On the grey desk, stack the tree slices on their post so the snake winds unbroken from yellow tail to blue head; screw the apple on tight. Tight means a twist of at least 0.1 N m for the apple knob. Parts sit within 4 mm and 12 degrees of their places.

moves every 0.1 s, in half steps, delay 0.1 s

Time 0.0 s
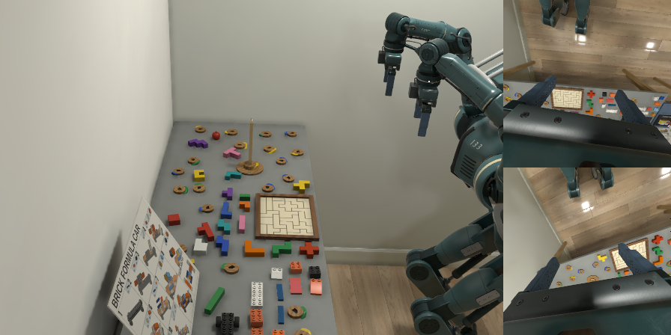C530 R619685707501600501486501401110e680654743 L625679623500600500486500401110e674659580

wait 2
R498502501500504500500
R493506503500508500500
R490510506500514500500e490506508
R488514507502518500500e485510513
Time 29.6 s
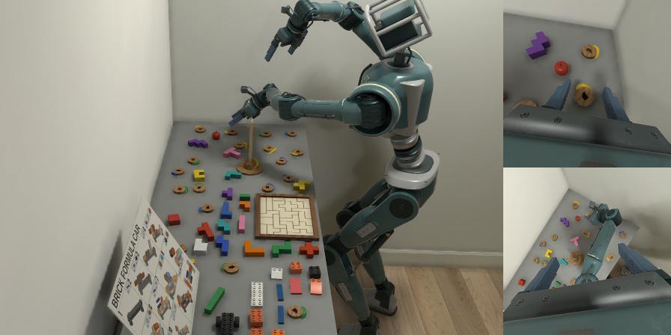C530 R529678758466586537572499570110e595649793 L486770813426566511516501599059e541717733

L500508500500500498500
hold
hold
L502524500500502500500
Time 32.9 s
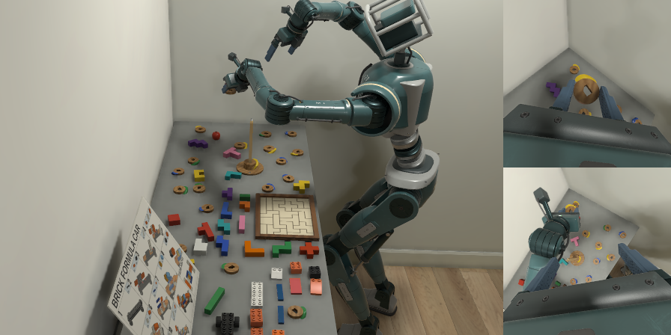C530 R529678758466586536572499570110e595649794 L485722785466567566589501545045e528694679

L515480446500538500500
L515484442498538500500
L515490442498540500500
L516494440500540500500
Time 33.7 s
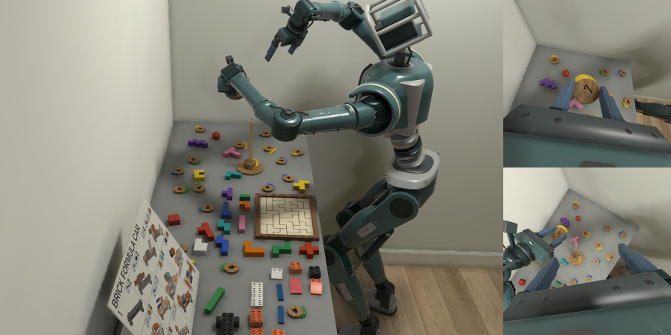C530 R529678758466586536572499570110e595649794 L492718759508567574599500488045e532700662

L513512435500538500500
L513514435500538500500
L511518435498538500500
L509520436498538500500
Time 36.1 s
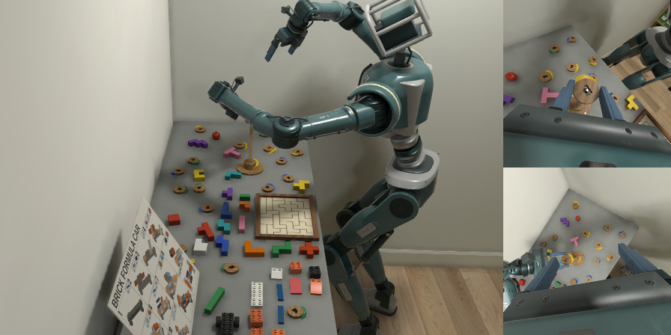C530 R529678758466586537572499570110e595649794 L508732739555567550567500426046e533706661

L500532500
L500544500
L500562500
L500580500
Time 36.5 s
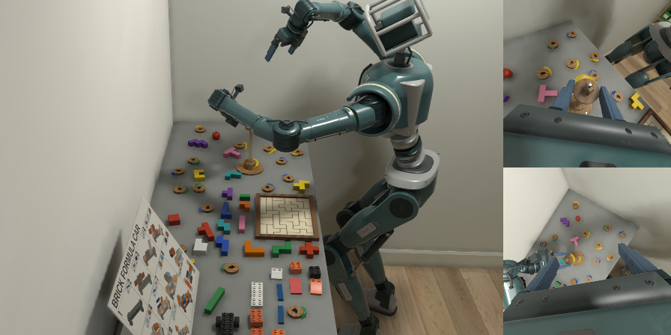C530 R529678758466586537572499570110e595649794 L508740739555567550567500426046e533709661

L500588502
L500590502
L500588500
L500586500
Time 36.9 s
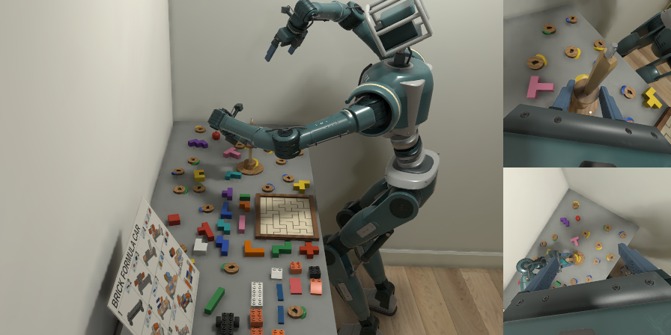C530 R529678758466586537572499570110e595649794 L508759739555567550567500426046e534716662

L500568500
L500550500
L500532500
L500518500
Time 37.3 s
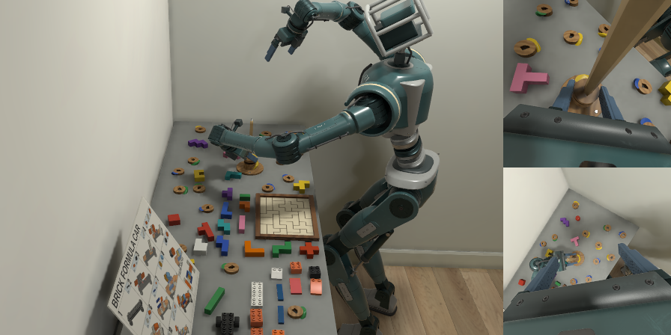C530 R529678758466586537572499570110e595649794 L508773739555567550567500426046e535722664

hold
L500502500500500500500
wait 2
L500502500500500500516
L498498500
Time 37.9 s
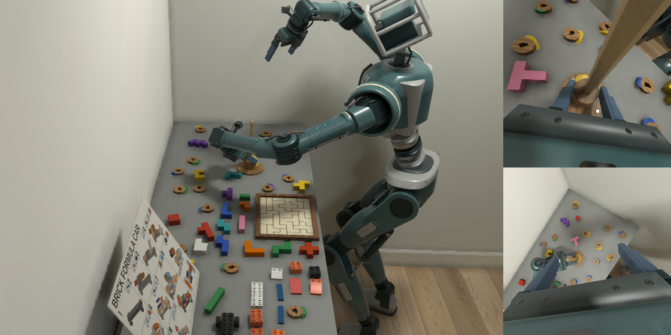C530 R529678758465586537572499570110e595649794 L508774739555567550567500426046e535723665

L492484492500498500500
L486464482500492500500e501476480
L482442469500484500500
L482424463500476500500
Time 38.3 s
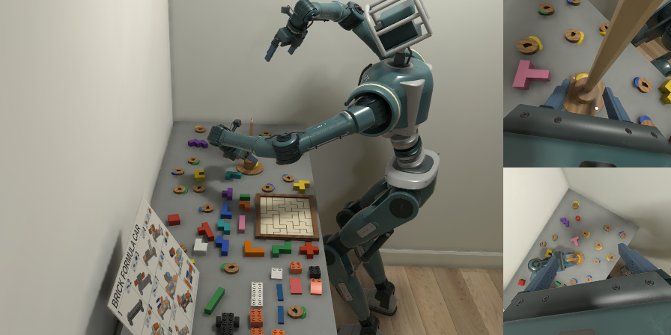C530 R529678758466586537572499570110e595649794 L506771738554567551569500428062e535720663

L492416465500470500500
L500416471498466501500
L509418478498466501500
L517418481500466500500
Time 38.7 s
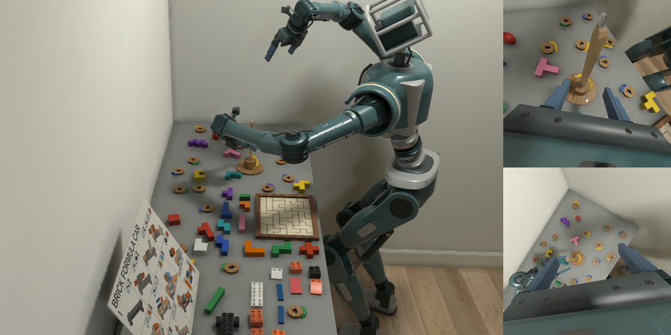C530 R529678758466586537572499570110e595649794 L504753730541568561583500445062e541713649

L524414487500466500500
L530412495498468500500
L534412502498472500500
L539414509498476500500
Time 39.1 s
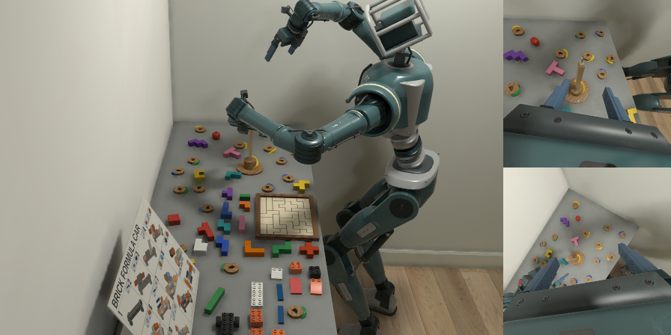C530 R529678758466586537572499570110e595649794 L509735727523569569595500467062e550705637

L543416518498480500500
L546424525498484500500
L536448523498486500500
L523468518498488500500
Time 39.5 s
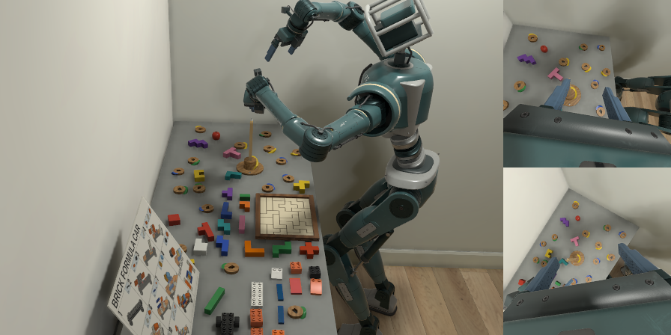C530 R529678758466586537572499570110e595649793 L518717731512570570599500483062e553701633

L510486510
L503496505500498500500
hold
hold
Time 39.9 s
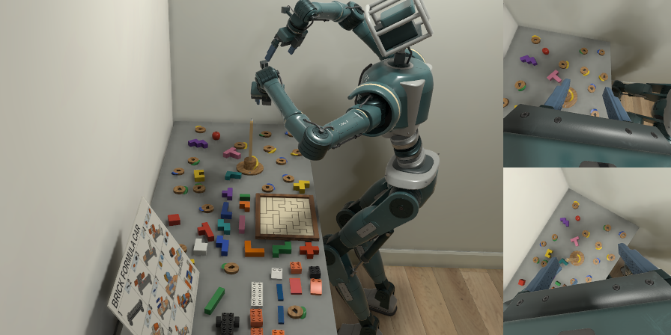C530 R529678758466586537572499570110e595649793 L522712733508571570599500489062e553700633

hold
B500503503
B499507507
B498512512
B498516517
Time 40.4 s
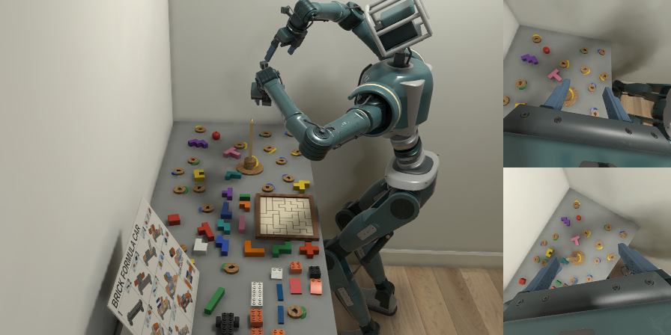C530 R528678756465587536571499570110e594649792 L521712731507571570599500490062e554700631

B498520522
B497525526
B496528529
B496531533
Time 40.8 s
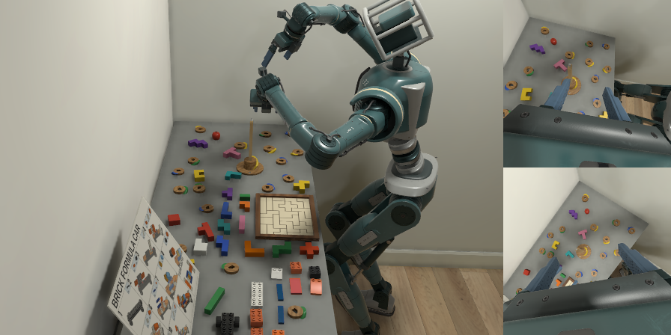C530 R525678740463587534566499575110e588649781 L519712715502571570600500496062e558700617

B496533535
B495535537
B495536539
B495536539
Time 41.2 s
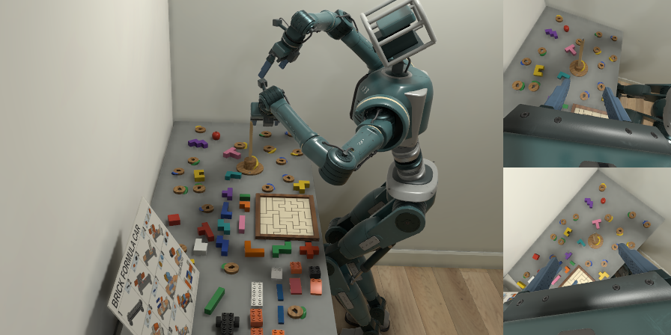C530 R521678714460587530558499581110e580649761 L518713688495571570600500507062e567700595

B495536538
B495535537
B495534536
B495532534
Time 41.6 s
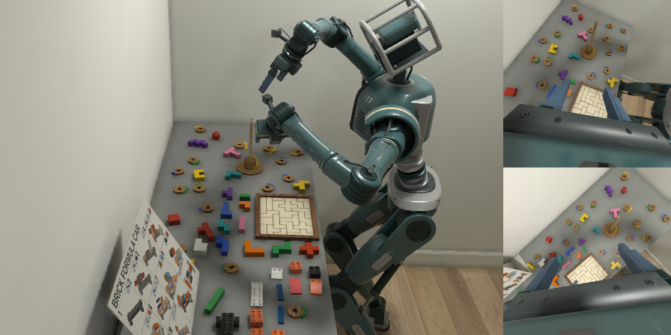C530 R520678684456586525548499588110e573649738 L520713658487571569598500519062e580700572

B496530532
B497527528
B497523524
B498519520
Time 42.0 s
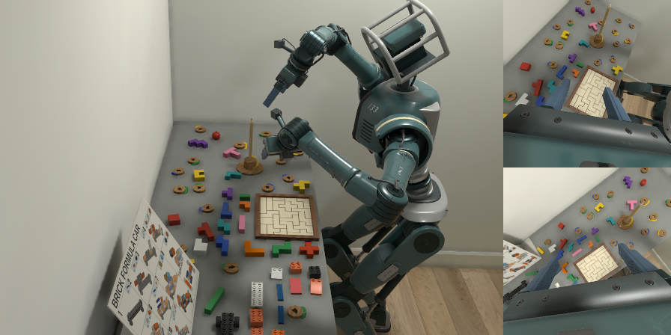C530 R522678660454586521539499592110e569649719 L525713634480571568596500528062e592700554

B498515516
B499510511
B499505506
hold
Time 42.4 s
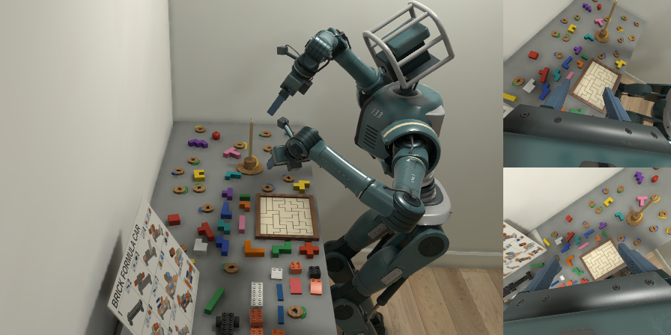C530 R524678647453586518535499594110e568649708 L528713622477571566594500533062e600700546

hold
hold
hold
hold
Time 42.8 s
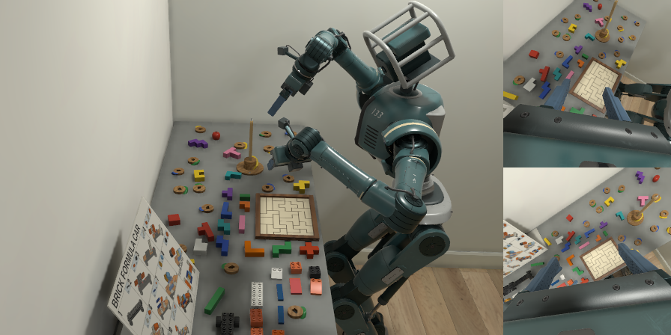C530 R524678647453586518534499594110e568649708 L528713622476571566594500533062e600700545

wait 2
R500506500e500506500 L500506500e500506500
R500516500e500516500 L500518500e500516500
R500528500e500530500 L500530500e500530500
R500540500e500538500 L500538500e500538500
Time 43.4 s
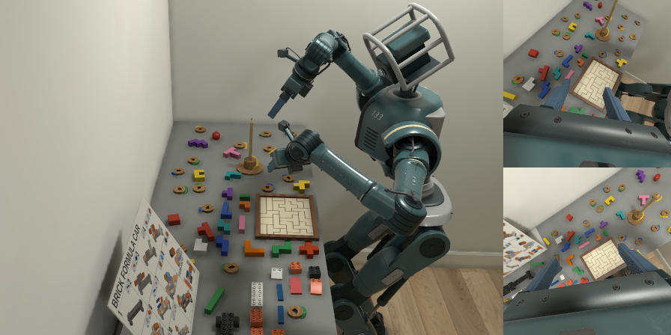C530 R524681647453586518534499594110e568650708 L528715621476571566594500533062e600701545

R500548500e498544501 L500546500e502542500
R500552500e495544503 L500552500e504544499
R500548500e498542501 L500548500e502542499
R500542500e500542500 L500542500e500542500
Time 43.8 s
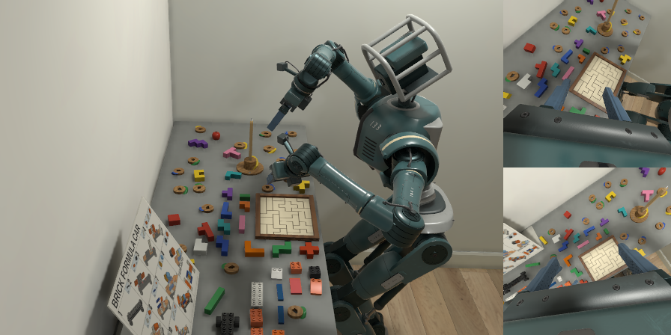C530 R524691647453586518534499594110e568659708 L528726622476571566594500533062e601710545

R500538500e500540500 L500540500e500542500
R500538500e500538500 L500538500e500538500
R500538500e502538500 L500536500e500538500
R500538500e502540500 L500538498e500540500
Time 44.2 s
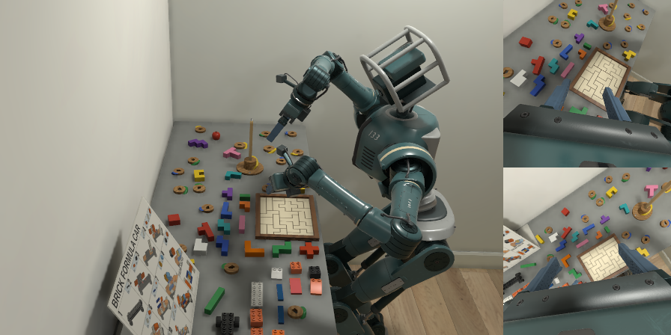C530 R524700647453586518534499594110e567668709 L528734622476571566594500533062e601719545

R500540500e500540500 L500540500e500540500
R500542500e500540500 L500540500e500540500
R500540500e500540500 L500538500e500540500
R500536500e500540500 L500538500e500540500
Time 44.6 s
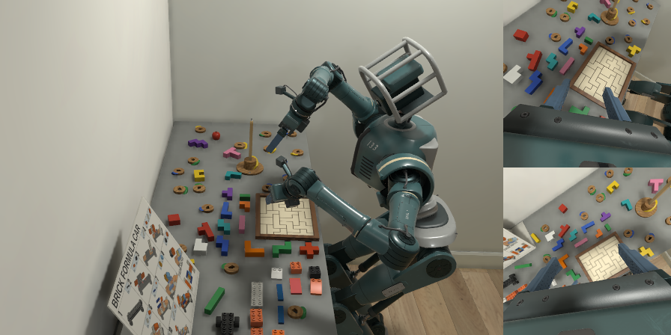C530 R524709647453586518534499594110e568677709 L528743621476571566594500533062e601728545

R500538500e500540500 L500540500e500540500
R500540500e500540500 L500540500e500540500
R500540500e500540500 L500540500e500540500
R500536500e502540499 L500536500e498540500
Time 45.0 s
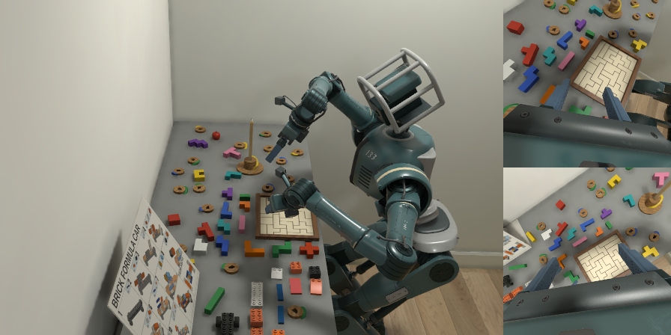C530 R524718647453586518534499594110e568686708 L528752621476571566594500533062e601737545

R500530500e505538497 L500528500e496540501
R500516500e505526497 L500516500e496526501
hold
R500500500
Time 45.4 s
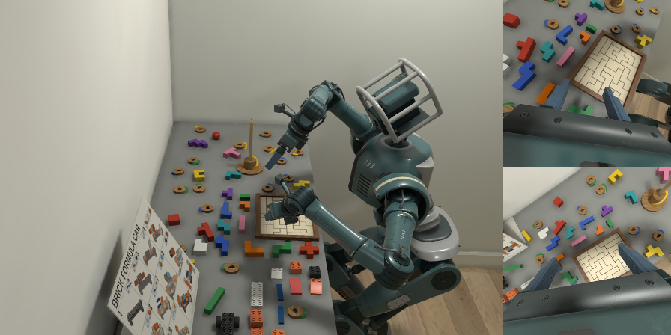C530 R524723647453587518534499594110e568693708 L528757621476571566594500533062e600744545

hold
hold
hold
R503504521500496502468e499486531
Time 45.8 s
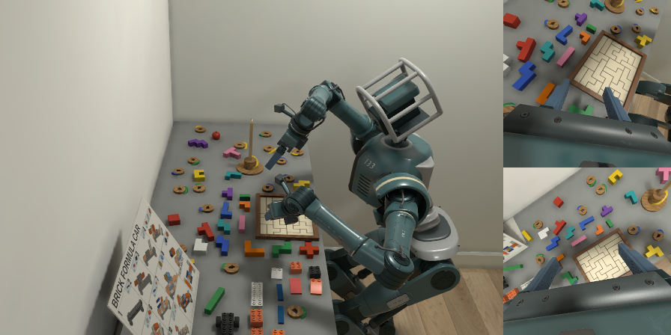C530 R524723647453586518534499594110e568693708 L528757621476571566594500533062e600744545

R506508545501492502500e500472564
R510510574501490504500e495472593
R512514591501488504462
R510516599501488502500
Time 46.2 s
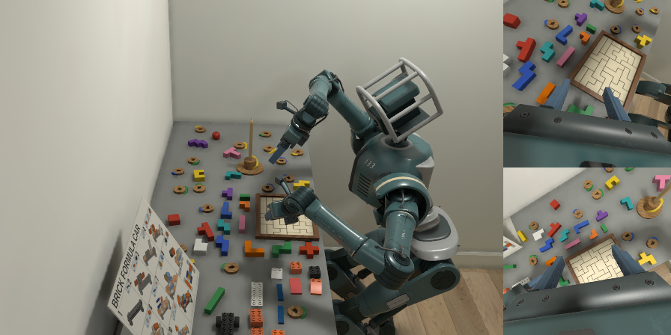C530 R526725659449585515528499596083e568689720 L528757621476571566594500533062e600744545

R510516601501490502500
R508518598501490502500
R506518600501492504500
R505520602501492504500
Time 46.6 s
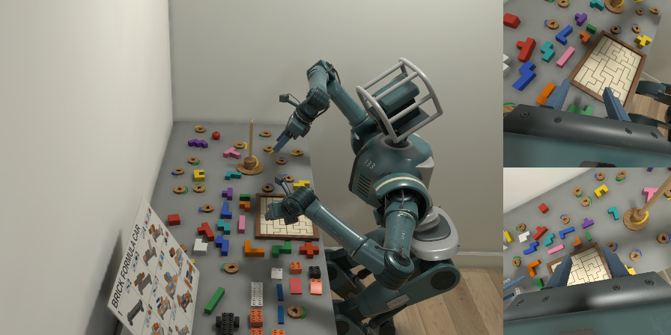C530 R528728681446583511520500598059e567689746 L528757621476571566594500533062e600744545

R504520599501492502500
R500520598501494502500
R497522600503494505500e533534598
R496524598503494505500e540540593
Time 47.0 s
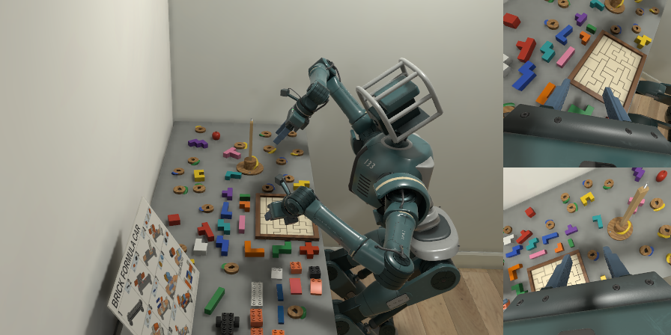C530 R528733703443582509515500599059e571695769 L528757621476571566594500533062e600744545

R494526597501496504500e541550589
R490528596501496504500e544558584
R486528597501496504500e549562579
R482530596501498504500e551566571
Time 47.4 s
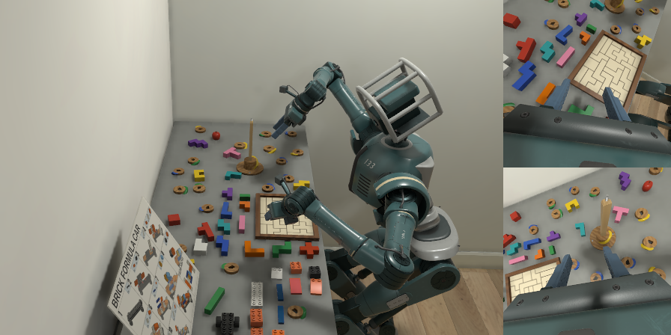C530 R527738724439579507511500599059e581706789 L528757621476571566594500533062e600744545

R478532594501498504500e554566562
R475534593501498504500
R471534592501498506500
R465538588501500506500
